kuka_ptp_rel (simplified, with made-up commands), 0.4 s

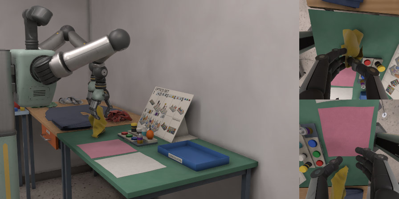R joints 119 34 -111 137 -70 13 10, 367 -133 174, 1 0 -100, -100 -1 -1, 33, tips 0 -26 145, 23 24 147, 0 25 147, -23 24 147. L joints 127 24 -121 123 -60 20 4, 432 102 187, 1 0 -100, 100 -1 1, 0, tips 0 4 142, 23 -14 147, 0 -13 148, -23 -14 146. Torso joints 718. Base. Camera -323 -1808 566, 50 85 -17, 86 -51 0

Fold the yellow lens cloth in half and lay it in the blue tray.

R: PTP_REL {A1 0.04, A2 0.02, A3 0.02, A4 -0.06, A5 -0.02, A6 0.10, A7 -0.07}
R: GRIP(33.9)
L: PTP_REL {A1 -1.48, A2 0.27, A3 0.01, A4 5.81, A5 1.63, A6 -2.42, A7 5.08}
